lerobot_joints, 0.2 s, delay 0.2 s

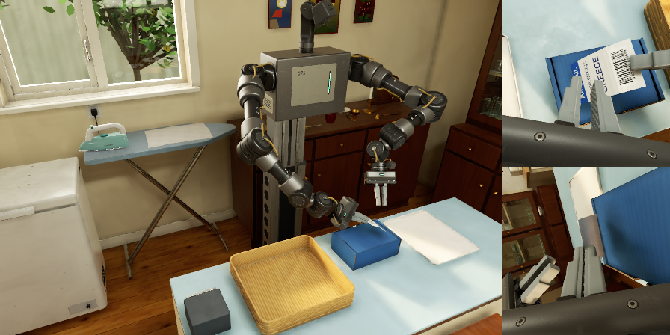R joints 67 23 -119 72 11 20 -26, 585 -10 984, 19 89 -43, 1 -43 -90, 0. L joints 74 26 -106 107 -39 -50 -54, 558 81 1020, 59 -26 -77, -40 -92 0, 12. Torso joints 937. Base. Camera 1467 -809 1795, -83 32 -47, 37 93 -1
{"right_j1.pos": 67.4, "right_j2.pos": 22.6, "right_j3.pos": -119.2, "right_j4.pos": 71.7, "right_j5.pos": 11.2, "right_j6.pos": 19.6, "right_j7.pos": -26.3, "right_grip.pos": 0, "left_j1.pos": 74.4, "left_j2.pos": 25.5, "left_j3.pos": -106.1, "left_j4.pos": 107.0, "left_j5.pos": -38.9, "left_j6.pos": -49.9, "left_j7.pos": -53.5, "left_grip.pos": 11, "t1.pos": 937.3, "forward.pos": 0.0, "left.pos": 0.0, "turn_left.pos": 0.0}

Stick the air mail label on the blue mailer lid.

{"right_j1.pos": 63.8, "right_j2.pos": 22.1, "right_j3.pos": -119.4, "right_j4.pos": 65.3, "right_j5.pos": 12.4, "right_j6.pos": 24.8, "right_j7.pos": -28.1, "right_grip.pos": 0, "left_j1.pos": 74.4, "left_j2.pos": 25.5, "left_j3.pos": -106.1, "left_j4.pos": 107.0, "left_j5.pos": -38.8, "left_j6.pos": -49.9, "left_j7.pos": -53.5, "left_grip.pos": 11, "t1.pos": 937.3, "forward.pos": 0.1, "left.pos": 0.0, "turn_left.pos": 0.0}
